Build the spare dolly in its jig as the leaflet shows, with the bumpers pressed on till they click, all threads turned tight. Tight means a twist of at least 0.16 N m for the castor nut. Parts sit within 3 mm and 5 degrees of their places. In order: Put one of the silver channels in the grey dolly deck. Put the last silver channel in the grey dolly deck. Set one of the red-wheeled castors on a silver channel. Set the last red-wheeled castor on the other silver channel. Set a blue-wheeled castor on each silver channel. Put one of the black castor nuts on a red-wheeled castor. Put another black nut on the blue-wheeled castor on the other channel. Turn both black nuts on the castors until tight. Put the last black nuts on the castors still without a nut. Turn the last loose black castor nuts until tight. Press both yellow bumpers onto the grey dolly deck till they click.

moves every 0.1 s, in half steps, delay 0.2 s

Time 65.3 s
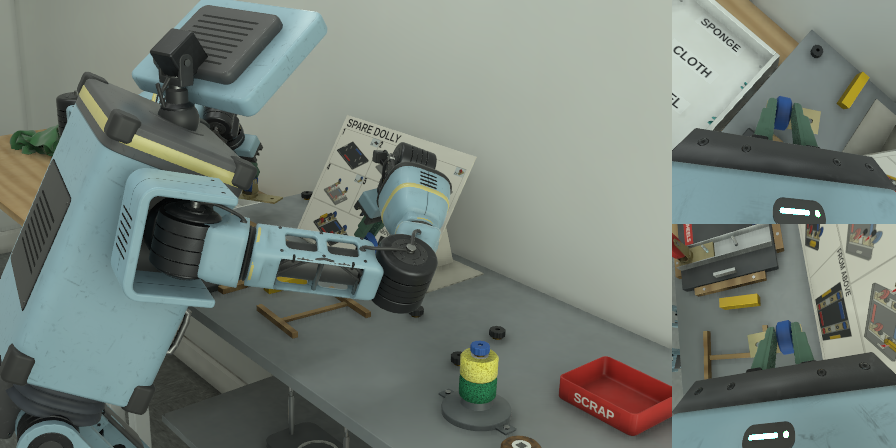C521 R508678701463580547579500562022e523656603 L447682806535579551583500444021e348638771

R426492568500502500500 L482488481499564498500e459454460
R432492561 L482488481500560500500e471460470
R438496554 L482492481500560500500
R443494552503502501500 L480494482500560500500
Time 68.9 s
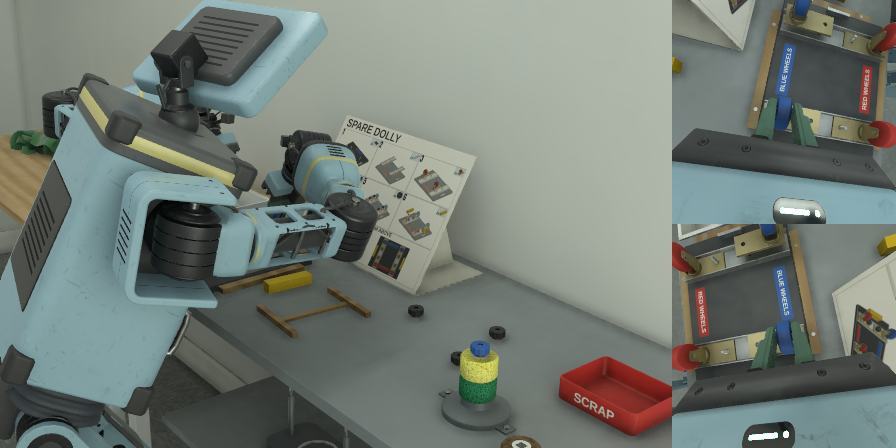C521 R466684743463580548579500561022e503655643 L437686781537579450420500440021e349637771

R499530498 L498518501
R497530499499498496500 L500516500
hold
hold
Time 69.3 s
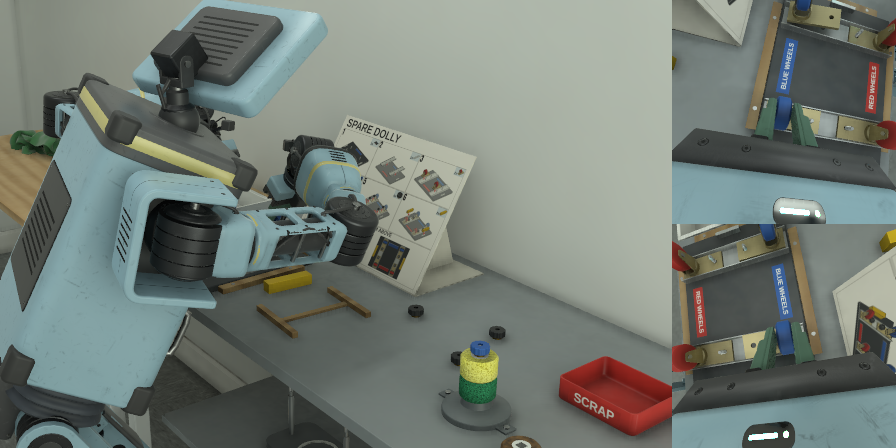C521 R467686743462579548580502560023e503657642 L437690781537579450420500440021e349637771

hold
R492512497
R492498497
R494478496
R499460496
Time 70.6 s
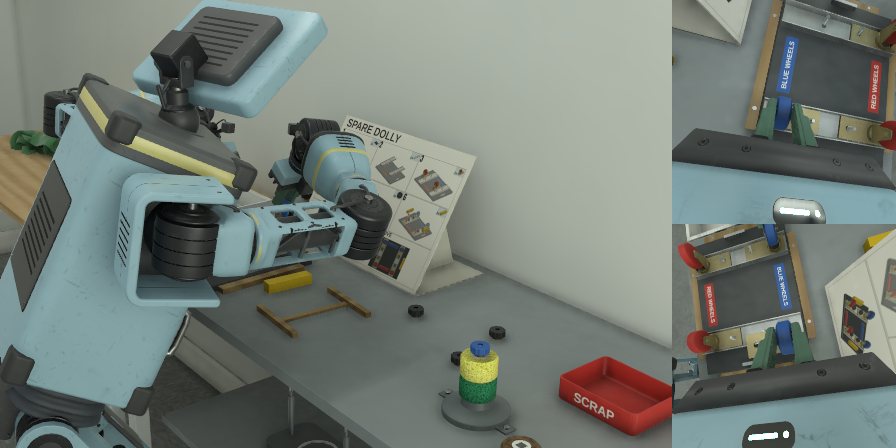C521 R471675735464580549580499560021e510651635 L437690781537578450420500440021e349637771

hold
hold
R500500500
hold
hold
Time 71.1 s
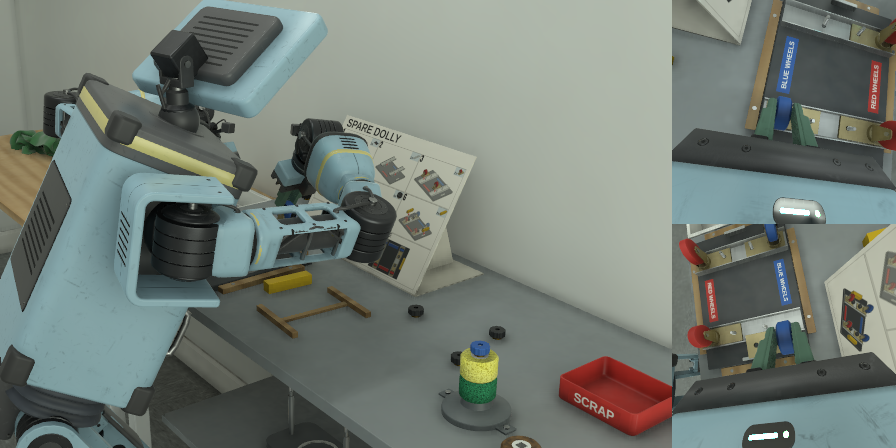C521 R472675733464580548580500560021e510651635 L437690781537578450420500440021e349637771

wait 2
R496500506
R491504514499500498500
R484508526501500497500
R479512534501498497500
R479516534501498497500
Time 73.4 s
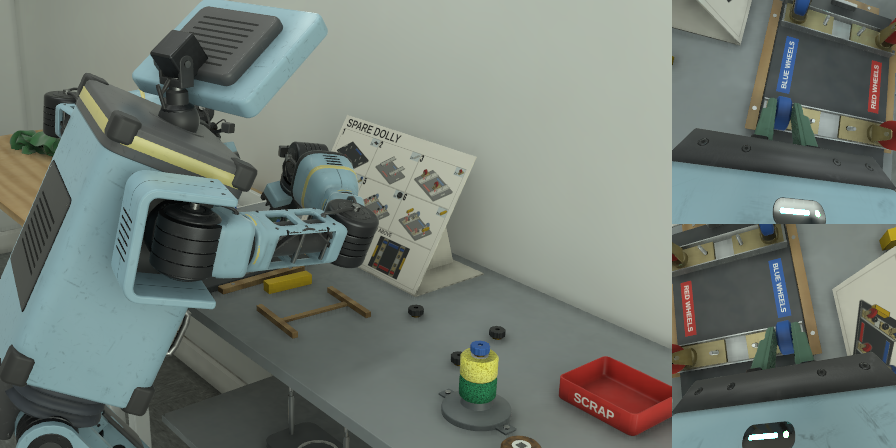C521 R466689743466580550580496560027e503657642 L437690781537578451420500440022e349637771

R512476491 L501476504
R523462472 L514460492
R533452448 L530452471501502502510
R547460422498506501500 L552460441501500502500
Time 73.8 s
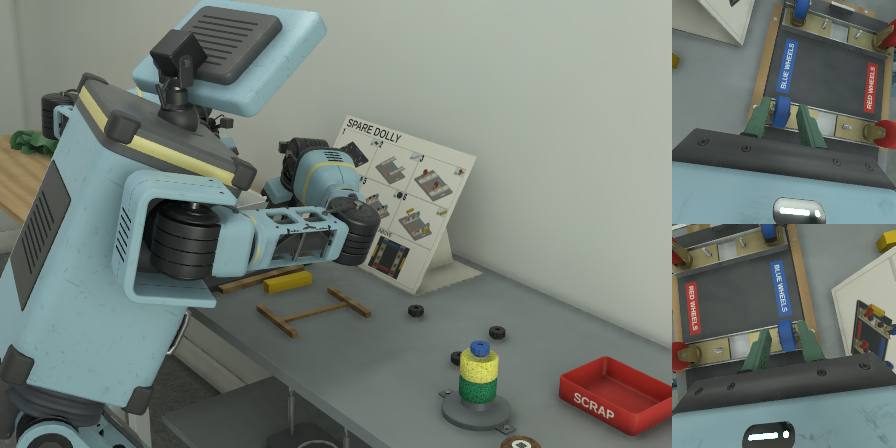C521 R468684740466580550580496560038e506655639 L438685781537578451420500439037e348638771

R559474404498514501500 L572476420503498503500
R566486395500524500500 L581490410507496506500
R570492393500534500500 L581496410509496507500
R570496393498540501500 L579500411510494509500
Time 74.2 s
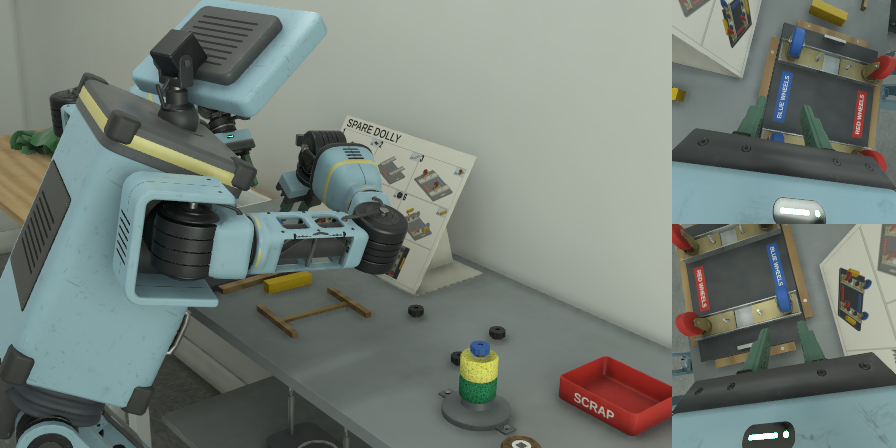C521 R480678720471580553585496552038e518653620 L452679766536581453421499439047e356637776

R568498394496542501500 L580502413512494508500
R568502394498542501500 L582502412512494508500
R569502391498542501500 L580502413511492511500e626504530
R571500391498542501500 L580504413511492511500e638494519
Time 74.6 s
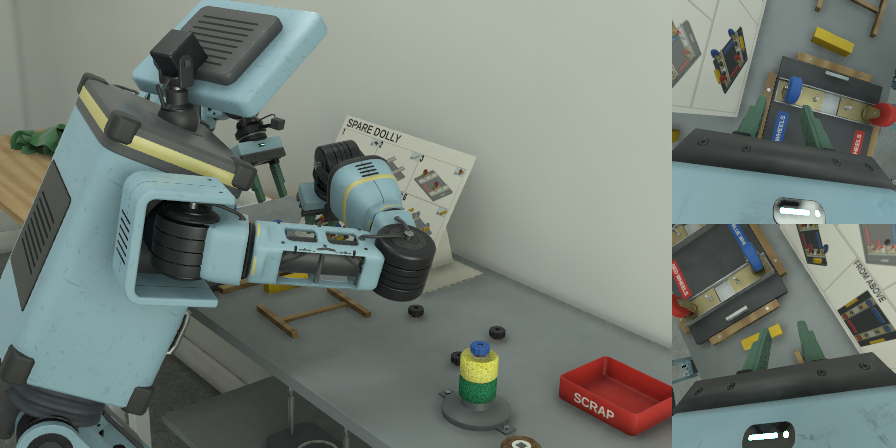C521 R495677697488580558597497524038e525654595 L469679746532587462423500436047e376639784

R569500391498542501500 L580502413512494508500
R569504391498542501500 L580504413510494509500
R569502391498542501500 L580502413510492509500
R568500389498542501500 L579502411511492511500e650484461
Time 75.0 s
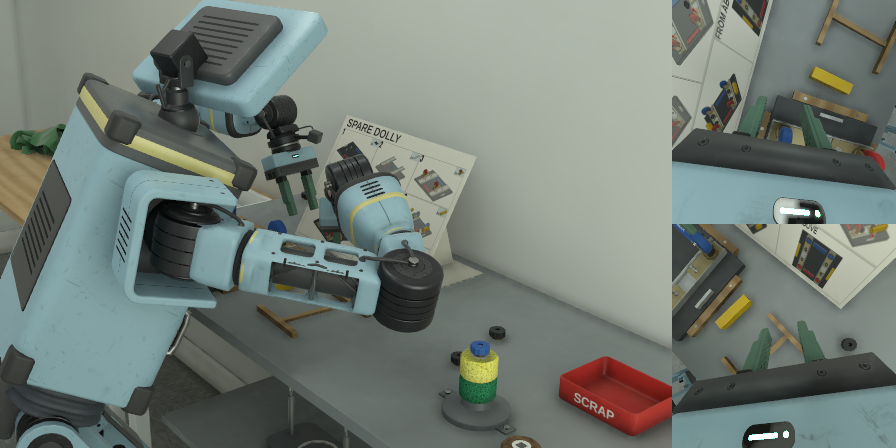C521 R510677673506581559600498492038e524654568 L487680726527592471427500432047e408638785

R567500390498542501500 L581502410511494511500e646480445
R563500398498542501500 L581504410510494509500e636480432
R558502406499542503500 L579504411510494509500
R547502423499540503500 L577504412511494511500
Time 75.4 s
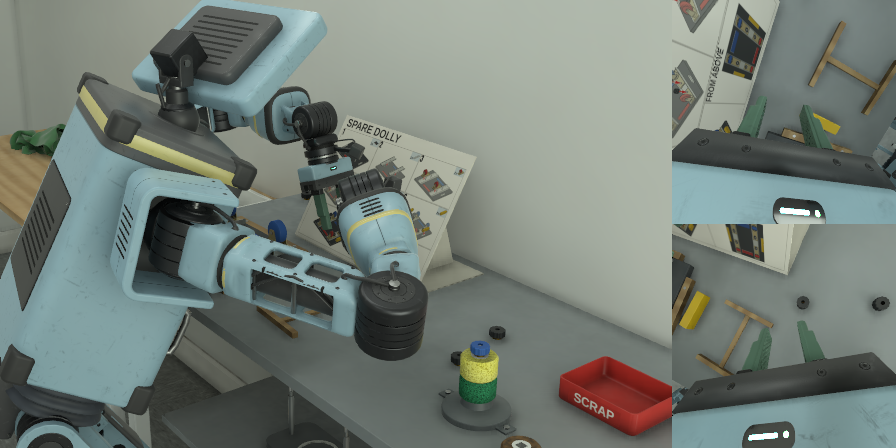C521 R524677649524581553592499461038e516651545 L505681707520596479430499428047e439634774

R539500440498538501500 L579504411510494509500
R527500455498530501500e484486476 L581506410510496509500
R518500469500522500500 L580510413510496509500
R511500483500514500500 L573514418510494509500
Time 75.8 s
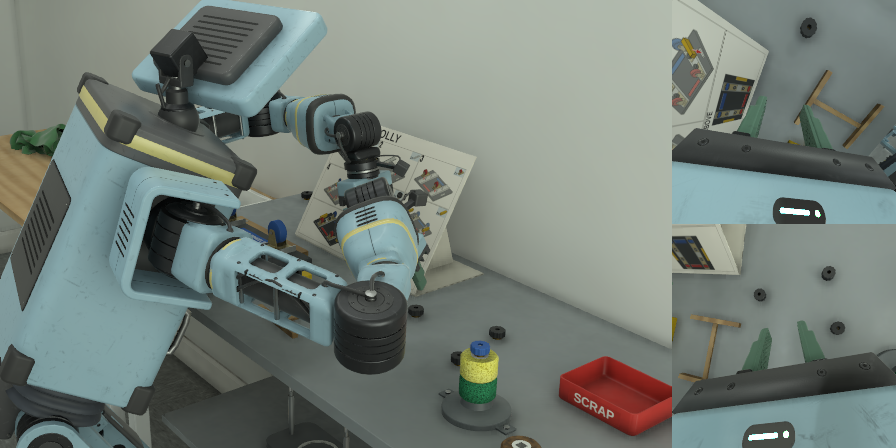C521 R533677635536582545578500437038e510649536 L522682687513598488434500425047e463631752

R507500491500508500500 L564518428509494512500
L551524444509494512500
L536528460508494510500
L520530479507496506500
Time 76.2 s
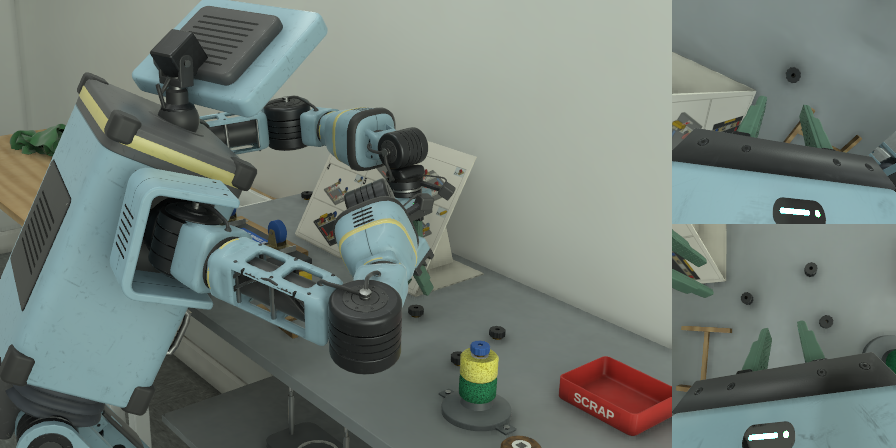C521 R535677633539582542573500432038e509648534 L536686671504600496437500422047e476632727

L506528493504498505500
L501520502
L501510502
L500502500502500499500
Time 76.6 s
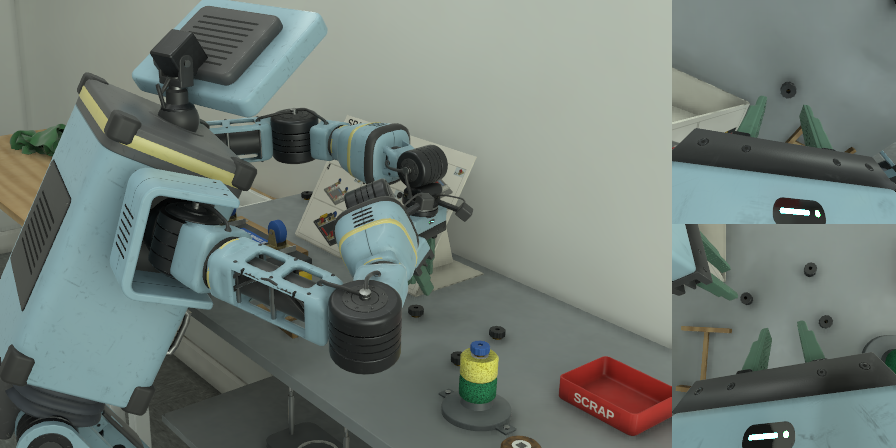C521 R535677633539582542573500432038e509648534 L538691669500600499439500421047e478635719

hold
hold
hold
L497510497
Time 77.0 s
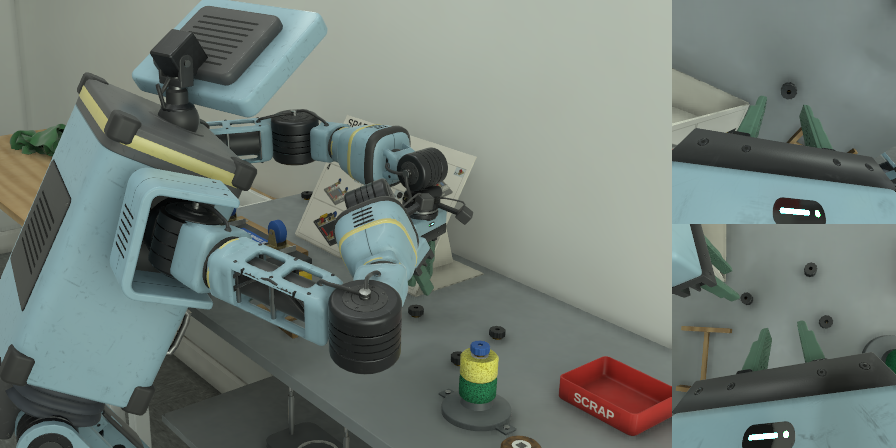C521 R535677633539582542573500432038e509648534 L538692669501600500439501421047e478635719

L493522492
L491538488
L492548490
L495550493
L499542498
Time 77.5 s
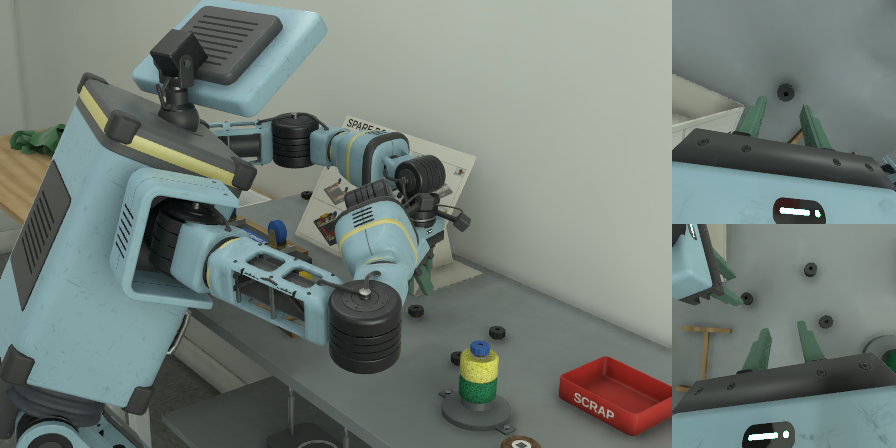C521 R535677633539582542573500432038e509648534 L536698667501600500439500421047e478639719

L500532500
L498522501
L500514500
hold
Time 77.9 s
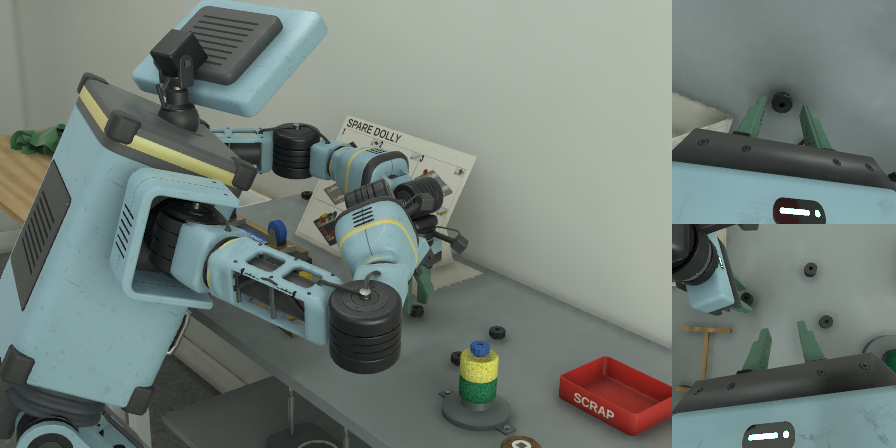C521 R535677633539582542573500432038e509648534 L536706666501600500439501421047e478643718

L500502500
L500500500500500500460
L500500500500500500460
L500500500500500500460
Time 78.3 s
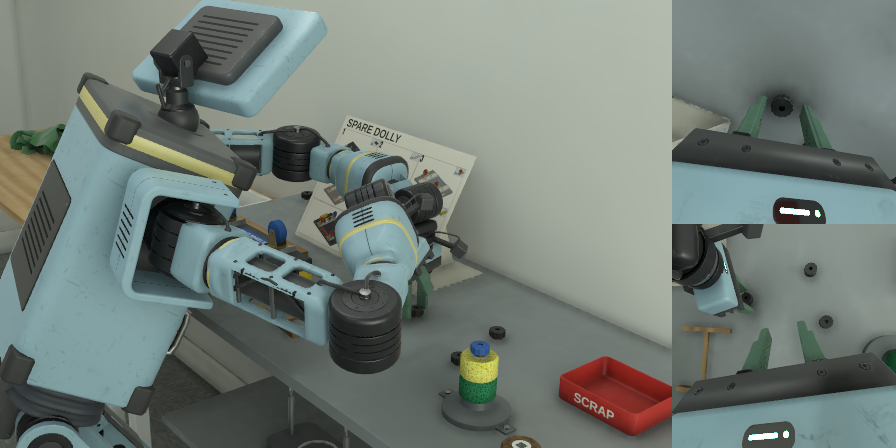C521 R535677633539582542573500432038e509648534 L536707666501600500439501421047e478643718

L500500500500500500468
hold
hold
hold
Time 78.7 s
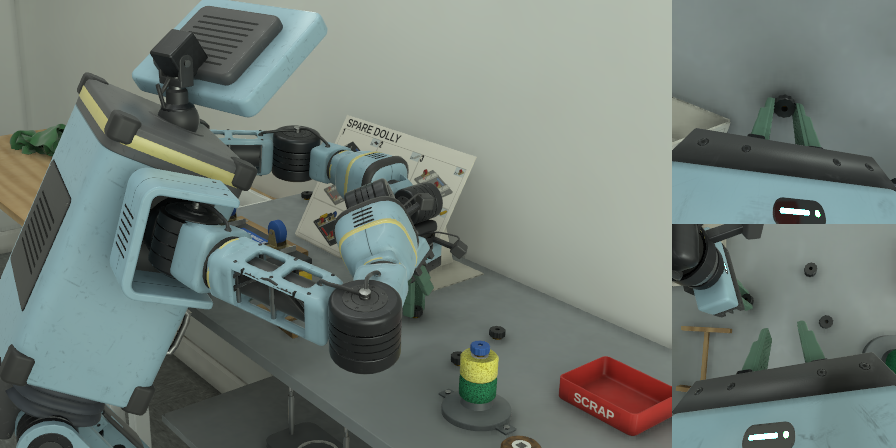C521 R535677633539582542573500432038e509648534 L536707666501600500439501421026e478643718

hold
R510504503495500504510 L500490500
R523510508490498508500 L498478501
R545520517485496512500 L493462509
R565528524481496518500 L481452518500498500500
R583534530476494522500 L462452534500488500500
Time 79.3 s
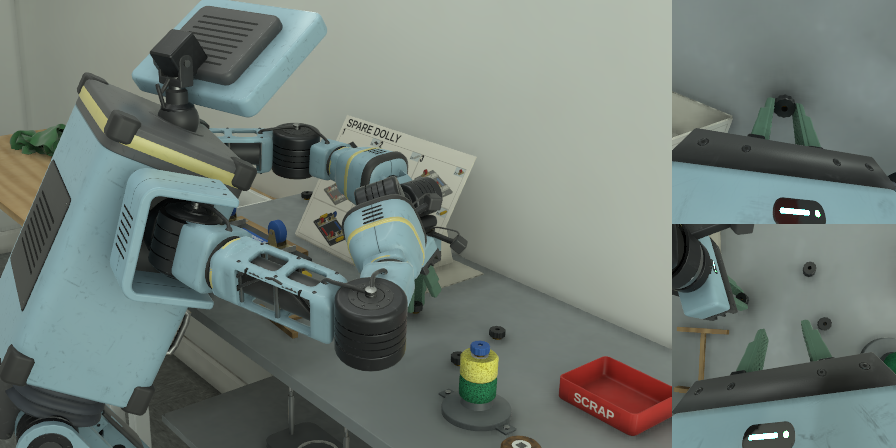C521 R540680634534586537574500433048e512649540 L535703667501600500439501421026e478641720

R592538533474494521500 L444460550499476503500e475466579
R590538532474494521500 L436466557499458503500
R580532529474494521500 L435472558501440502500
R566526521474496521500 L433476559501430502500
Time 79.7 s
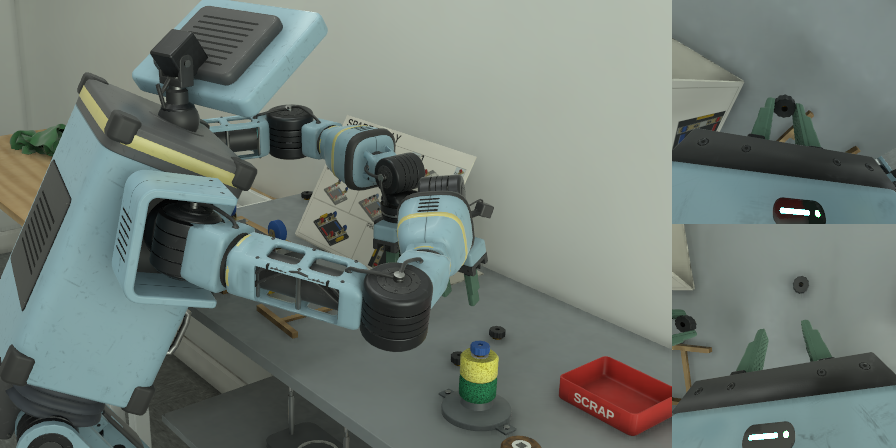C521 R559687641518596521577500436048e522650559 L525694677501600500454500411026e473634735

R551520515477496518500 L433478560500426500500
R536516510482496514500 L432480561500424500500
R526510507485498510500 L431482559499424503500
R516504502489498504500 L433482559499424503500
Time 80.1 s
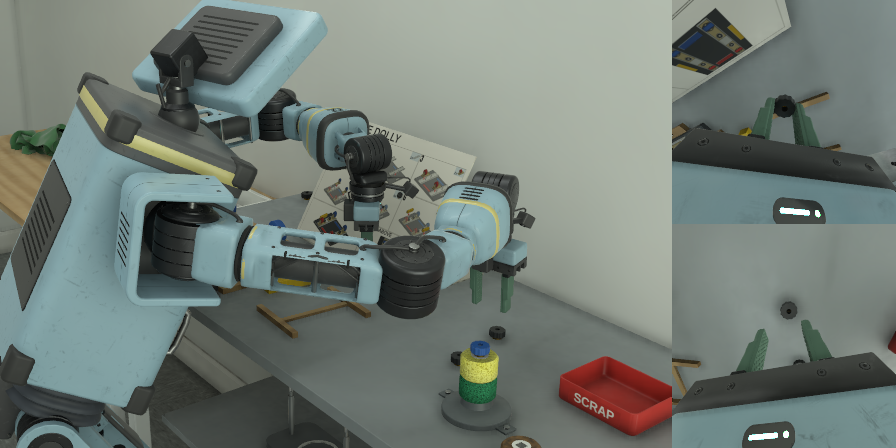C521 R571692645503600505579501439048e526648579 L511689690501600500507500400026e463630752

R507500502 L433484559501424502500
R503502501500500500500 L433484559501424502500
L433484559501424502500e431484555
R500500500 L433484560501426502500e424482553
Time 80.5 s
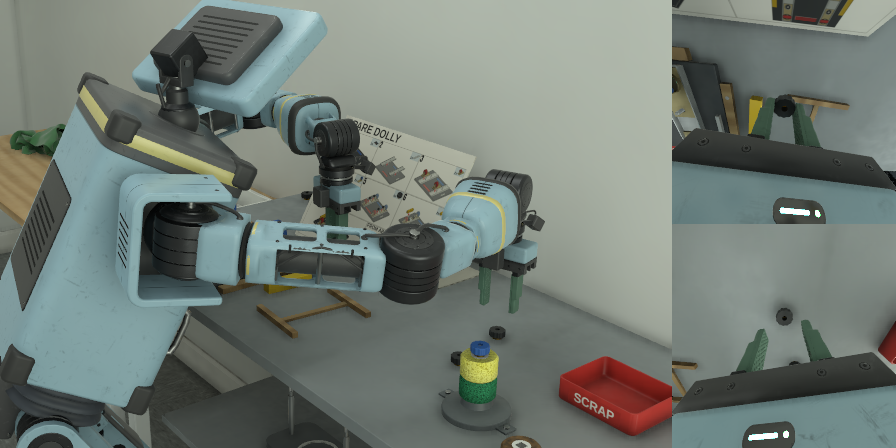C521 R573693645500600500579500439048e527647585 L496685703501600500560499420026e450627766

L433484560500426500500e421490550
L438486554500424500500e422492541
L444488548499424503500
L455488539499428503500
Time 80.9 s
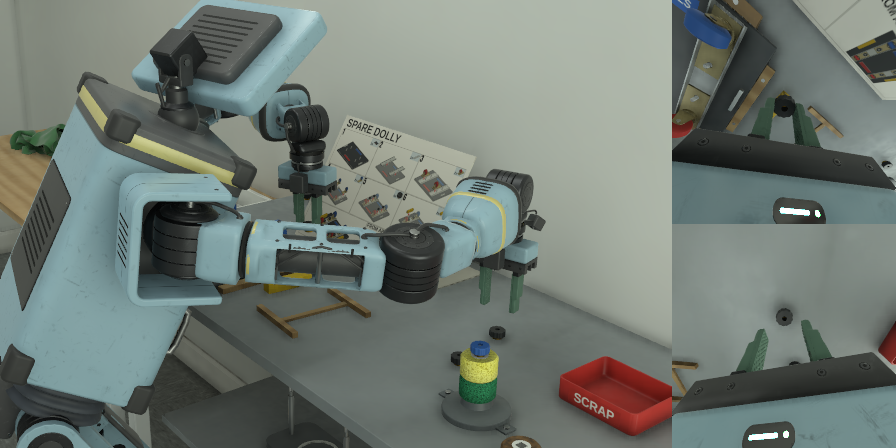C521 R573693645500600500579500439048e527647585 L482682715501600500594499465026e432625777

L465492531501432502500
L475494523501444502500
L483496517500460500500
L491498510500476500500
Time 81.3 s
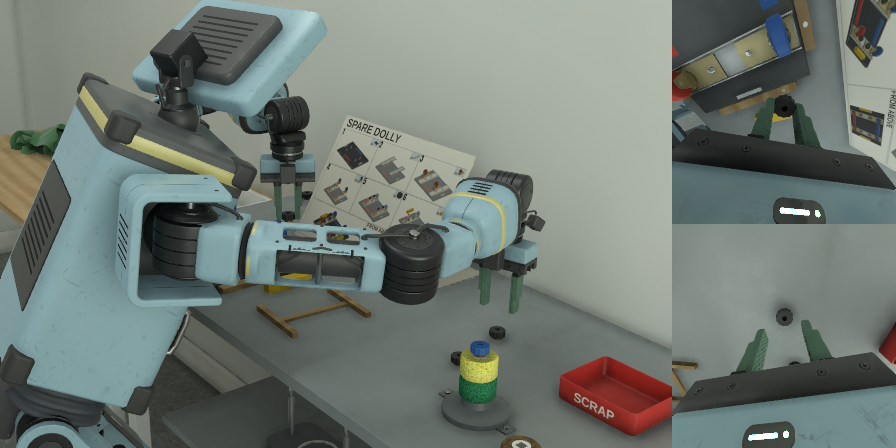C521 R573693645500600500579500439048e527647584 L473679723500600500599500514026e421625781

L495498504500488500500
hold
L500500500
hold
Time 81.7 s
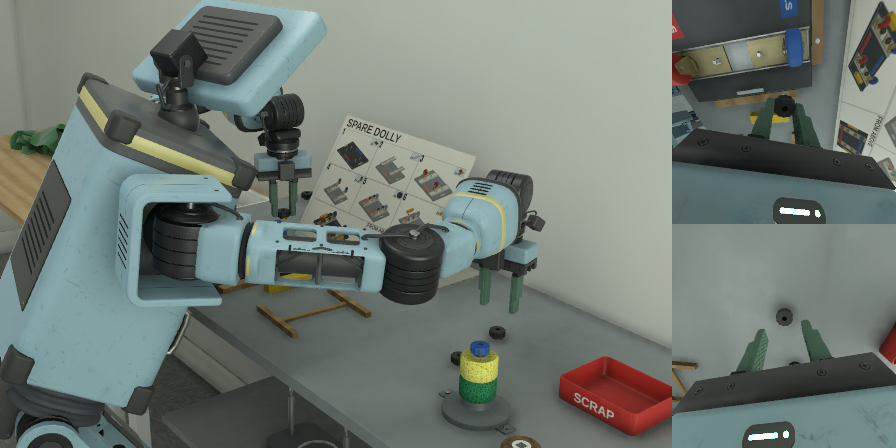C521 R573693645500600500579500439048e527647584 L472679724501600500597500526026e419625782

hold
R497516499
R495532498
R497544497
R499548498
R497542499
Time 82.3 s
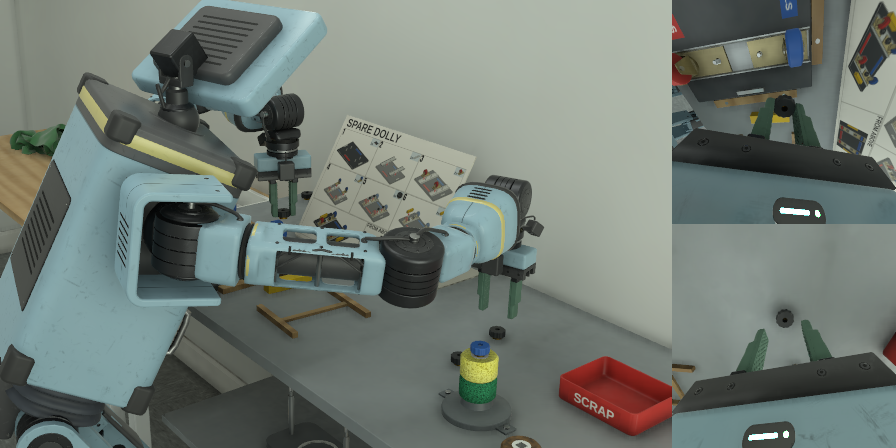C521 R573697645500600500579500439048e526650584 L472679724501600500597500526026e419625782

R498530501
R500518500
R500508500
hold
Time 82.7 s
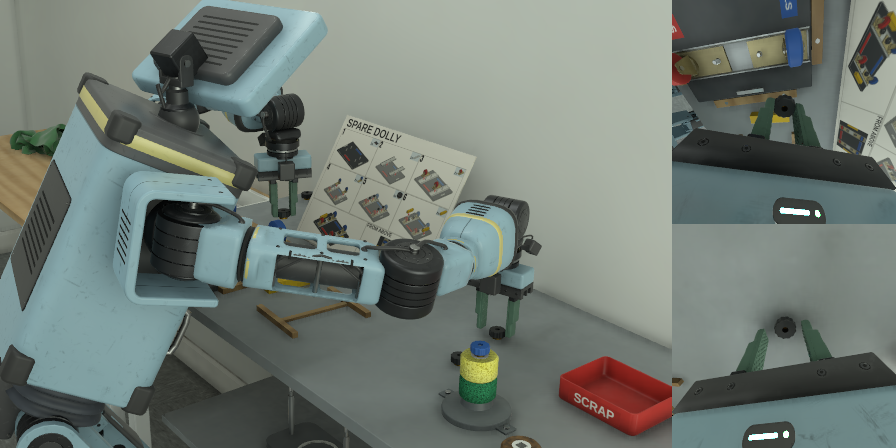C521 R572705645500600500579500439048e526653584 L472679724501600500597500526026e419625782

R500500500500500500460
R500500500500500500460
R500500500500500500461
hold
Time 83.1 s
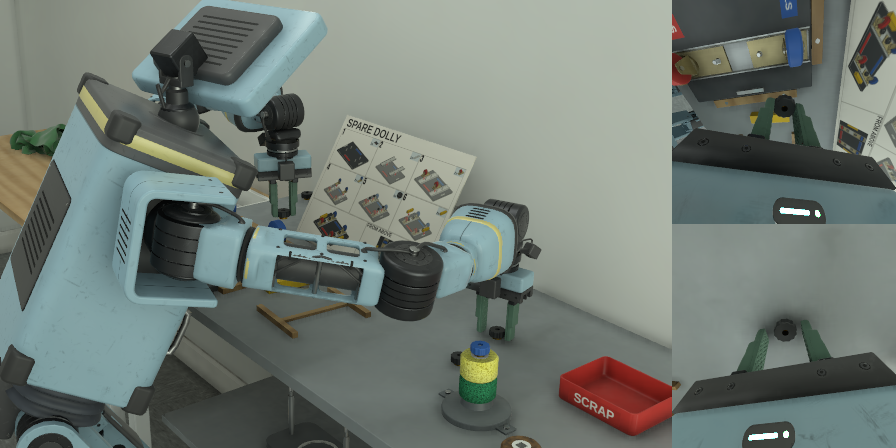C521 R572706645500600500579500439032e526653584 L472679724501600500597500526026e419625782

hold
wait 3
R500488500
R500472500
R502446499500502500500
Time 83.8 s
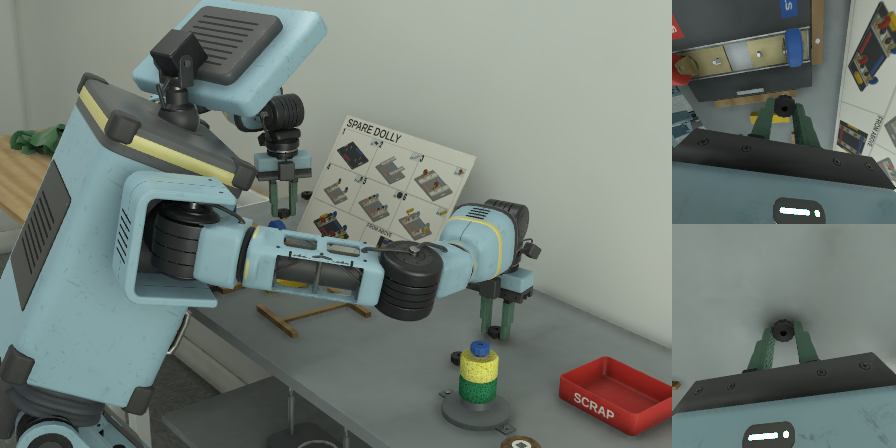C521 R572705645500600500579500439028e526653583 L472679724500600500597500526026e419625782

R500430500498504501500
R500428500498508501500
R501440502500510500500
R500454500500510500500
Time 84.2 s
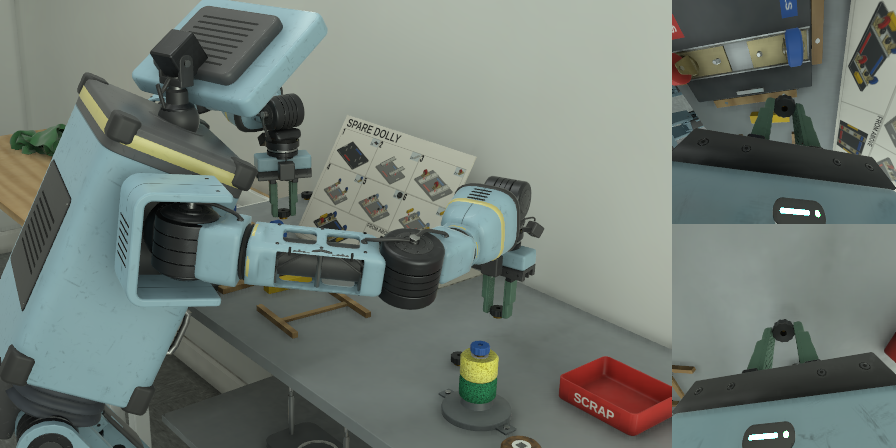C521 R572692645500600500577500437028e527647584 L472679724501600500597500526026e419625782

R500468500500508500500
R500482500
R500490500500502500500
hold
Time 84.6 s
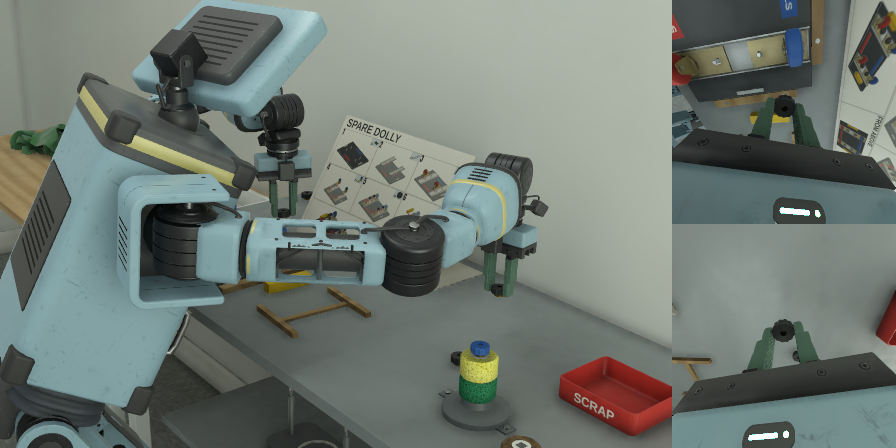C521 R572684645500600500574500432028e527643584 L472679724501600500597500526026e419625782

hold
hold
B499501500
B496504500
B492509500
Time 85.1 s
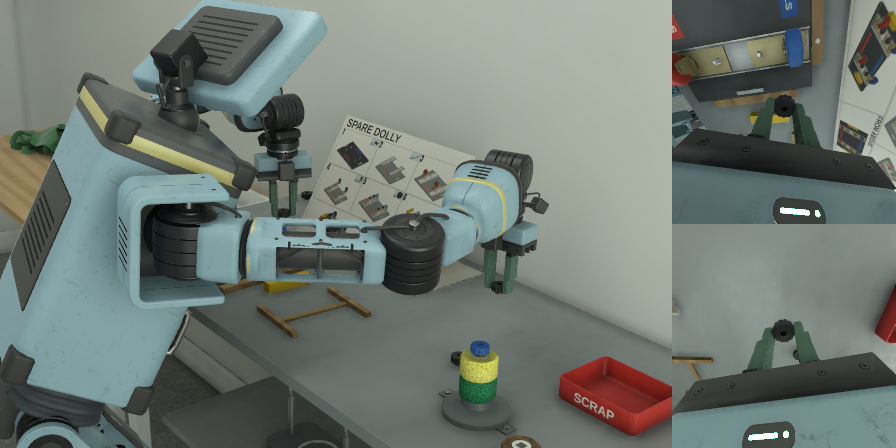C521 R572684645500600500573500432028e527643584 L472679724500600500597500526026e419625782

B487515500
B483519500
B479523500
B476527500
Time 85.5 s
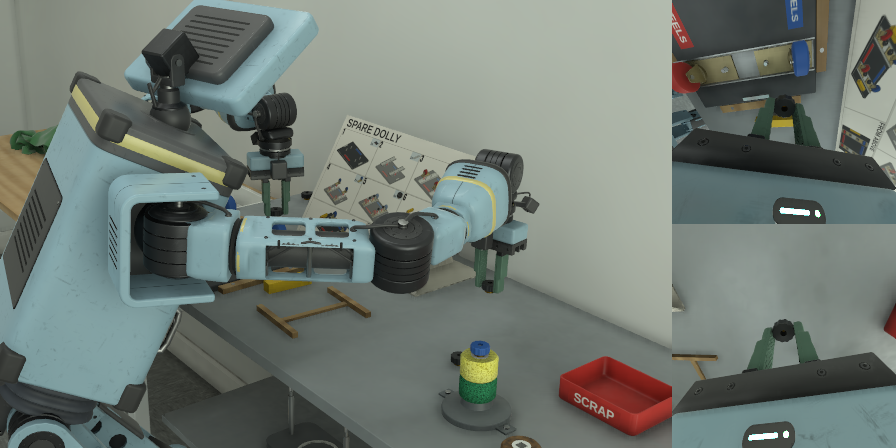C521 R566684648500600500573500432028e520643588 L465679728500600500597500526026e412625785

B474530500
B471533500
B469535500
B468536500
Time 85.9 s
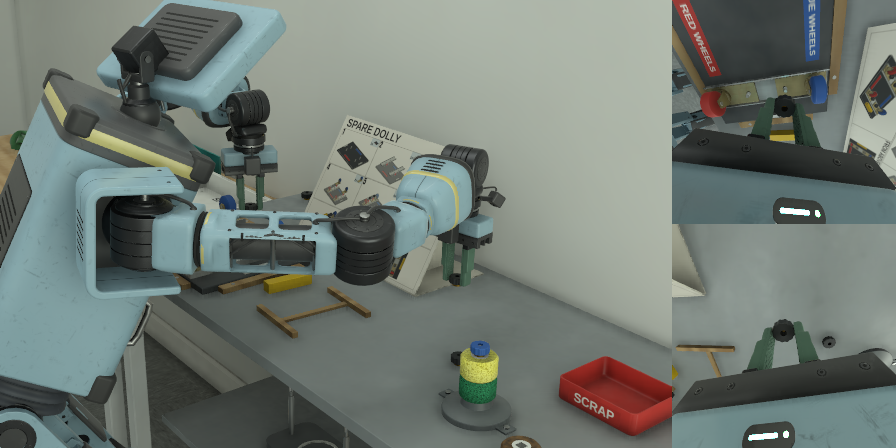C521 R550684656500600500573500432028e504643596 L450679735500600500597500526026e397625793

B468536500
B468536499
B468536499
B469535500
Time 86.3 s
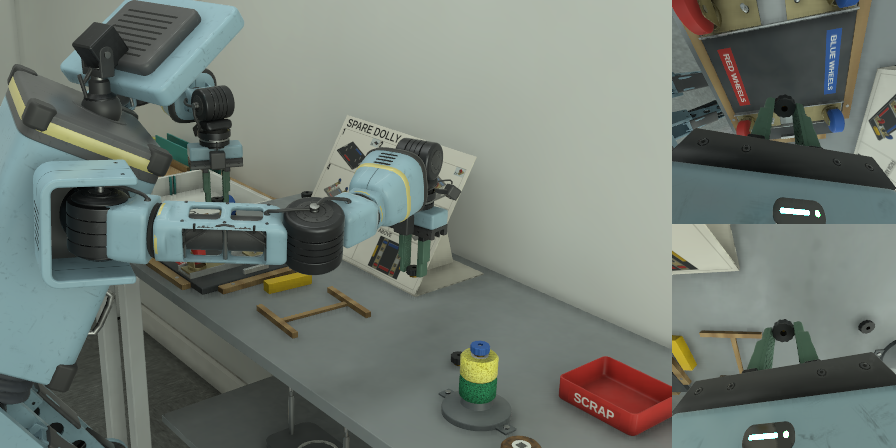C521 R531684665500600500573500432028e485643605 L431679745501600500597500526026e378625802

B471533500
B474530500
B476527500
B479523500
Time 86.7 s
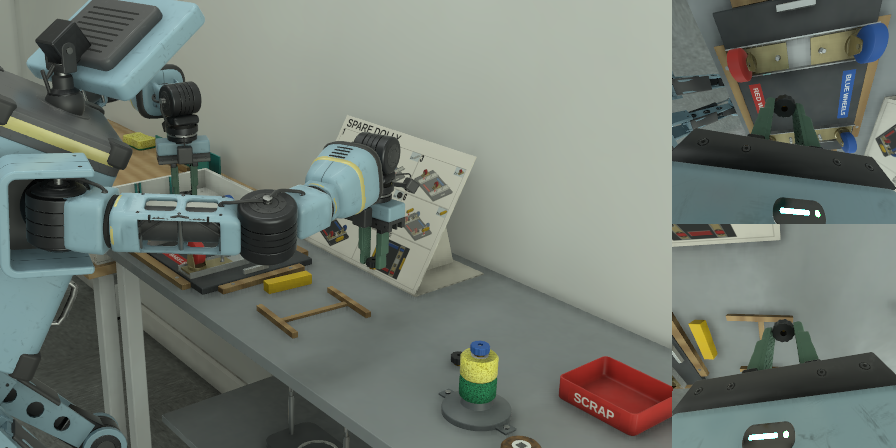C521 R513683674501600500573500432028e468643614 L413679753501600500597499526026e360625811

B483519500
B488514500
B492510500
B496505500
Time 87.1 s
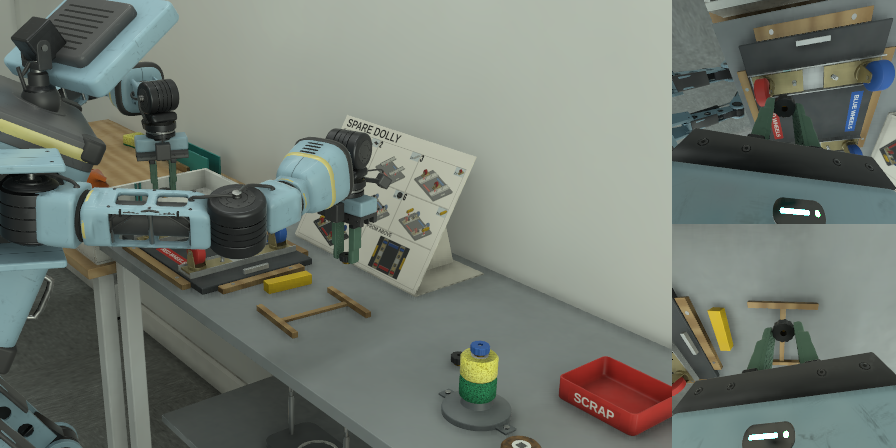C521 R503683679501600500573500432028e458643619 L402679759501600500597499526026e350625816

hold
hold
hold
hold
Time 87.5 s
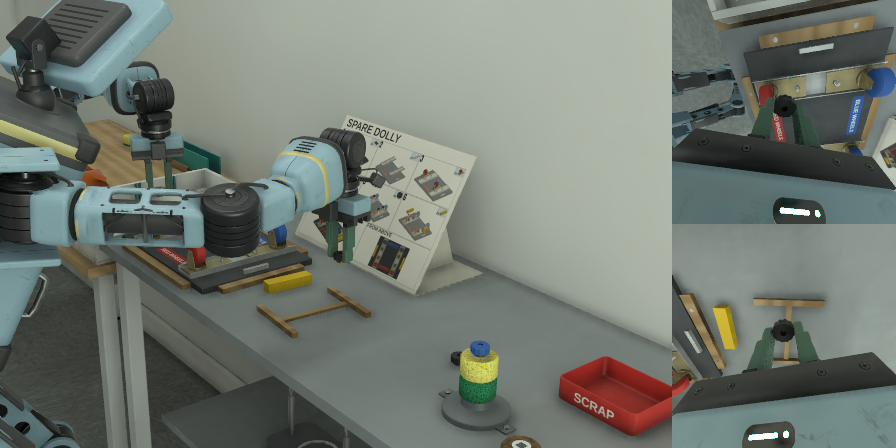C521 R502684680500600500573500432028e456643619 L402679759501600500597500526026e349625817

hold
hold
L500500500
hold
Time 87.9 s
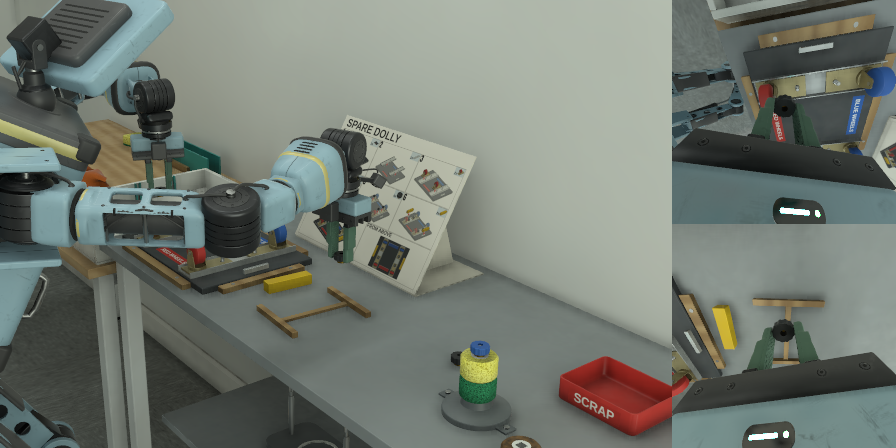C521 R502684680500600500573500432028e456643619 L402679759501600500597500526026e349625817

hold
R496500506500490500500 L509500501
R491500510500476500500 L519504499
R483502522500454500500 L530514499
R474502532501436502500 L537526501
R467504541501428502500 L529534502
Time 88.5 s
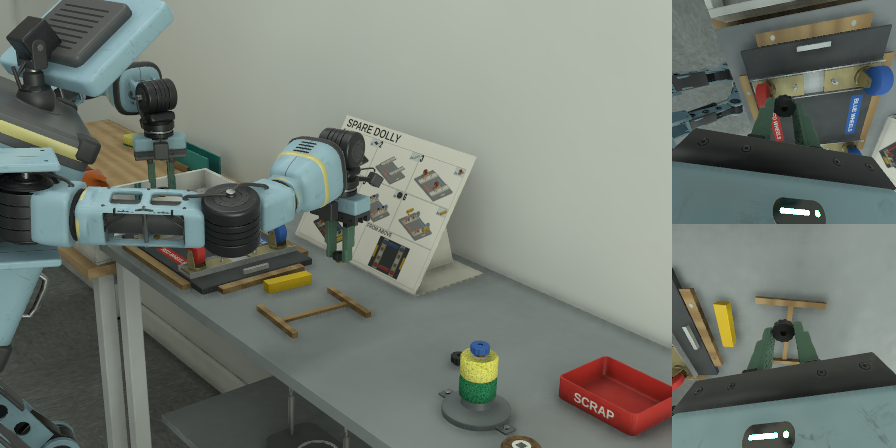C521 R501684681501600500581500442028e456643620 L404680759500600500597500525026e352626816

R464504544503424501500 L515536500
R462502545503424501500 L504528500
R462502545500424500500 L500520500
R462504545500422500500 L500512500
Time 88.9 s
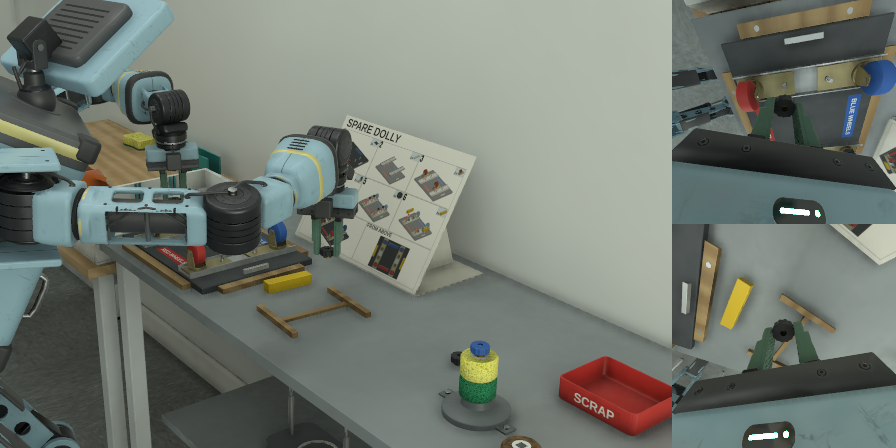C521 R493685690500600500600500493028e456643625 L409687759500600500597500525026e355629816

R462504545501422502500 L500508500501500502500
R462504545501422502500
R462504547501424502500
R462502545501424502500
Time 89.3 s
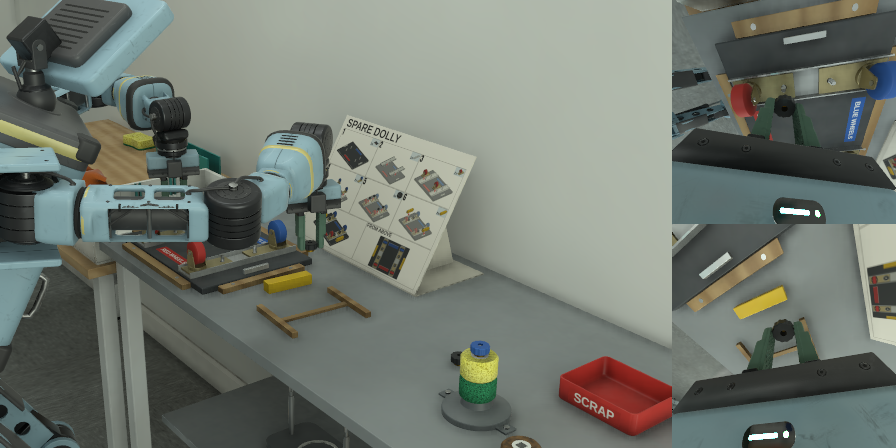C521 R485685700500600500587500550028e456643631 L409690759500600500597500525026e356630815

R462502545503422501500
R462504545502422499500
R462504545500422500500
R462504547501422502500
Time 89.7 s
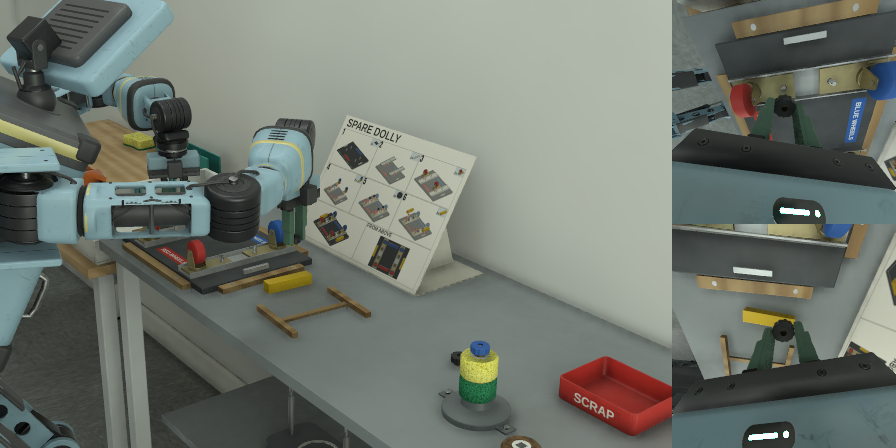C521 R476686710500600500544500590028e454643639 L409689759500600500597500525026e356630815

R462504547501424502500
R462504545500424500500
R464504544502422499500
R465502542503422501500
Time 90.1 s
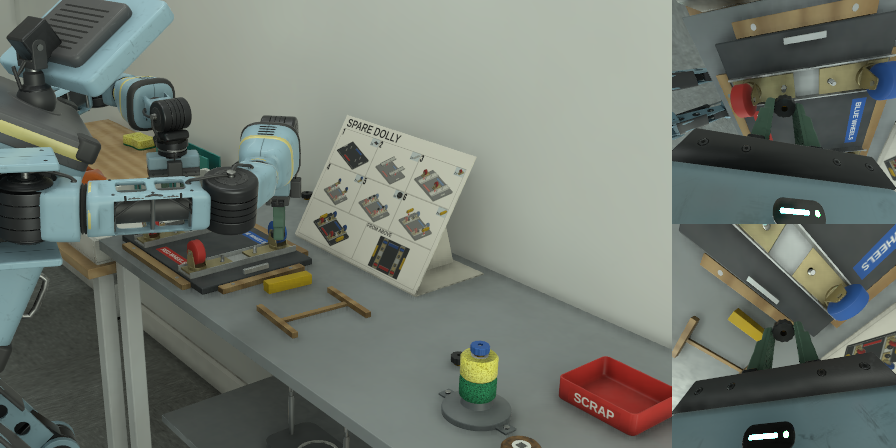C521 R468687721500600500488500599028e452643647 L409689759500600500597500525026e356630815

R468502538501424502500
R474502532500426500500
R480502525500428500500
R485502517501442502500
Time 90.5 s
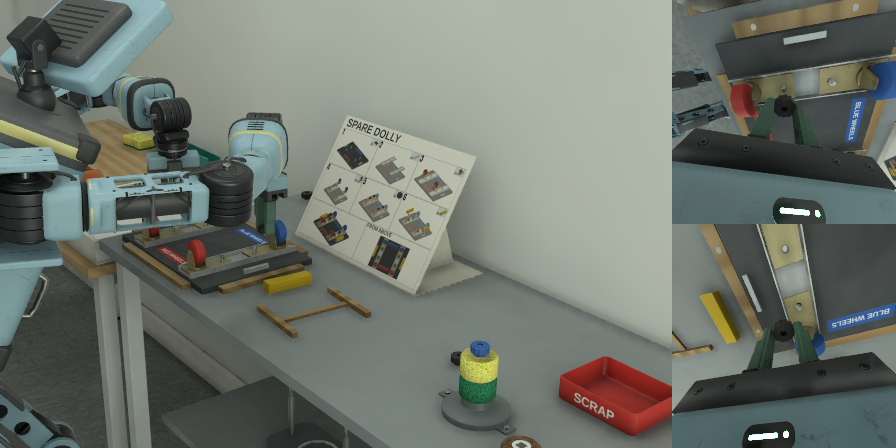C521 R461688729500600500435500576028e449642655 L409689759500600500597500525026e356630815

R491500510501458502500
R494500507500474500500
R498500505500488500500
R499500503500496500500
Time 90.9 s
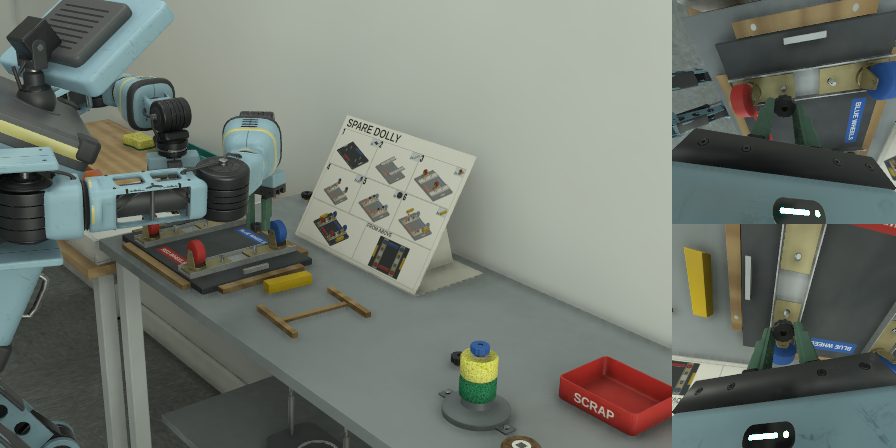C521 R458688733500600500411500545028e448642657 L409689759500600500597500525026e355630815

R500500500
hold
hold
hold
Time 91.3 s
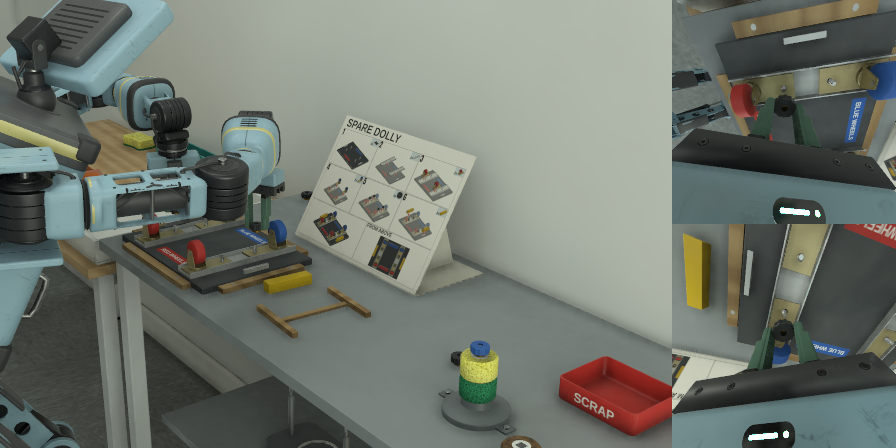C521 R458688733500600500409500542028e448642658 L409689759500600500597500525026e355630815

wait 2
R497504497 L499504503
R495508493 L496510506
R493512492 L493514509
R491516493502500499500 L493516509
R491518495 L496518506
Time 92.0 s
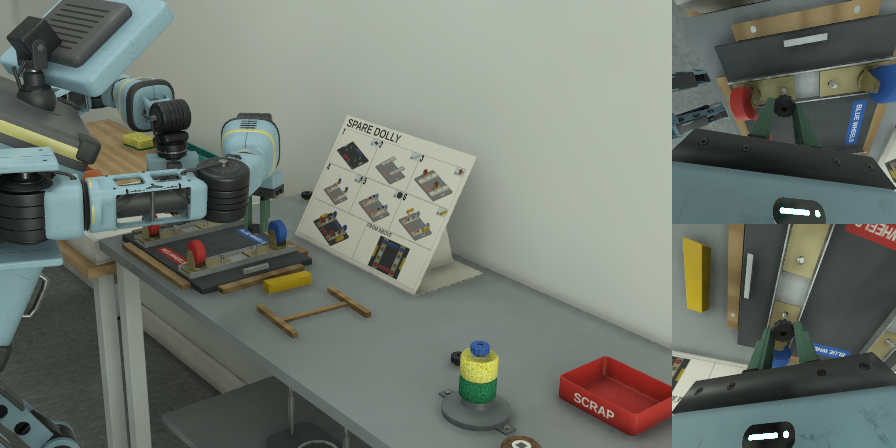C521 R457690732500600500409500542028e448643656 L409691761500600500597500525026e354631816

R497520497 L497520503
R500518500 L500520500
R503516503 L502516495
R505514507 L503514492
